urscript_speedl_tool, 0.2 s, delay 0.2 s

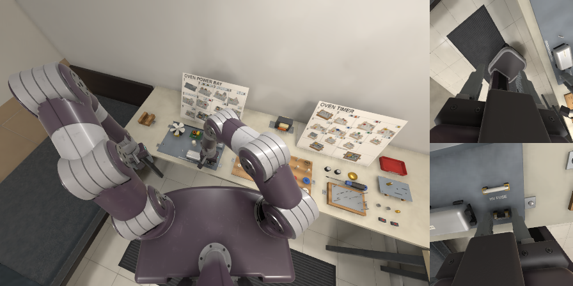R -32 876 364, 0 100 0, 95 0 -33, 38. L -341 701 289, -1 100 0, 88 1 48, 62. Base. Camera 908, 0 87 49, 100 1 0

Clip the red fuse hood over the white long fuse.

speedl(in_tool([0.040, 0.049, -0.109, 0.00, 0.00, 0.00]), a=5) # right
rq_move(153) # right
speedl(in_tool([0.000, 0.000, 0.000, 0.00, 0.00, 0.00]), a=5) # left
rq_move(86) # left
set_base([0.000, 0.000, 0.00])
